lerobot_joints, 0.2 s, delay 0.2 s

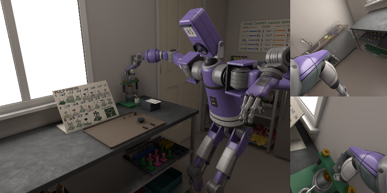R joints 84 112 -70 64 104 -50 0, 248 -787 227, 0 0 -100, 68 -73 0, 25, tips 14 28 124, 23 69 125, 6 67 124, -10 40 63. L joints 114 113 -60 122 96 -78 17, 328 452 322, 0 0 -100, -100 -9 0, 96, tips 15 12 123, 21 -106 124, 4 -106 125, -13 -107 122. Torso joints 431. Base. Camera 980 881 611, -44 -85 -29, -88 47 -3
{"right_j1.pos": 84.2, "right_j2.pos": 112.3, "right_j3.pos": -70.0, "right_j4.pos": 63.8, "right_j5.pos": 104.4, "right_j6.pos": -49.7, "right_j7.pos": 0.4, "right_grip.pos": 26, "right_thumb_x.pos": 14.1, "right_thumb_y.pos": 28.2, "right_thumb_z.pos": 123.8, "right_index_x.pos": 23.4, "right_index_y.pos": 68.6, "right_index_z.pos": 124.8, "right_middle_x.pos": 6.5, "right_middle_y.pos": 66.7, "right_middle_z.pos": 124.4, "right_ring_x.pos": -9.7, "right_ring_y.pos": 40.0, "right_ring_z.pos": 62.7, "left_j1.pos": 114.5, "left_j2.pos": 113.4, "left_j3.pos": -59.6, "left_j4.pos": 122.4, "left_j5.pos": 96.3, "left_j6.pos": -78.4, "left_j7.pos": 16.6, "left_grip.pos": 100, "left_thumb_x.pos": 15.1, "left_thumb_y.pos": 12.0, "left_thumb_z.pos": 123.1, "left_index_x.pos": 21.1, "left_index_y.pos": -105.7, "left_index_z.pos": 124.2, "left_middle_x.pos": 4.0, "left_middle_y.pos": -106.2, "left_middle_z.pos": 125.3, "left_ring_x.pos": -12.5, "left_ring_y.pos": -106.9, "left_ring_z.pos": 121.5, "t1.pos": 431.5, "forward.pos": 0.0, "left.pos": 0.0, "turn_left.pos": 0.0}

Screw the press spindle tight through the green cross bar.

{"right_j1.pos": 61.8, "right_j2.pos": 112.8, "right_j3.pos": -56.2, "right_j4.pos": 72.0, "right_j5.pos": 80.1, "right_j6.pos": -59.1, "right_j7.pos": 64.4, "right_grip.pos": 10, "right_thumb_x.pos": 17.1, "right_thumb_y.pos": 46.2, "right_thumb_z.pos": 118.8, "right_index_x.pos": 22.4, "right_index_y.pos": 59.6, "right_index_z.pos": 122.8, "right_middle_x.pos": 5.5, "right_middle_y.pos": 57.7, "right_middle_z.pos": 121.4, "right_ring_x.pos": -9.7, "right_ring_y.pos": 41.2, "right_ring_z.pos": 57.8, "left_j1.pos": 114.4, "left_j2.pos": 113.3, "left_j3.pos": -59.6, "left_j4.pos": 122.4, "left_j5.pos": 96.3, "left_j6.pos": -78.4, "left_j7.pos": 16.6, "left_grip.pos": 100, "left_thumb_x.pos": 15.1, "left_thumb_y.pos": 12.0, "left_thumb_z.pos": 123.1, "left_index_x.pos": 21.1, "left_index_y.pos": -105.7, "left_index_z.pos": 124.2, "left_middle_x.pos": 4.0, "left_middle_y.pos": -106.2, "left_middle_z.pos": 125.3, "left_ring_x.pos": -12.5, "left_ring_y.pos": -106.9, "left_ring_z.pos": 121.5, "t1.pos": 431.5, "forward.pos": 0.2, "left.pos": -0.2, "turn_left.pos": 0.0}
